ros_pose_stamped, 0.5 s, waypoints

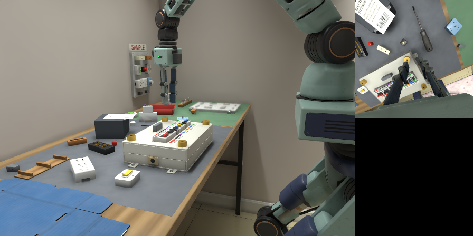R 539 -80 933, 1 -1 -100, -23 -97 0, 36. Base. Camera 146 830 1093, 36 -90 -23, -93 -37 -2
pose: {position: {x: 0.5393, y: -0.0800, z: 0.9326}, orientation: {x: 0.993, y: -0.116, z: 0.003, w: 0.003}}
gripper: {position: 0.0357}
base: {forward: 0.0000, left: 0.0000, turn_left: 0.000}

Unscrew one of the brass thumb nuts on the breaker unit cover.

pose: {position: {x: 0.5391, y: -0.0803, z: 0.9327}, orientation: {x: 0.993, y: -0.116, z: 0.003, w: 0.002}}
base: {forward: 0.0053, left: 0.0299, turn_left: 0.000}
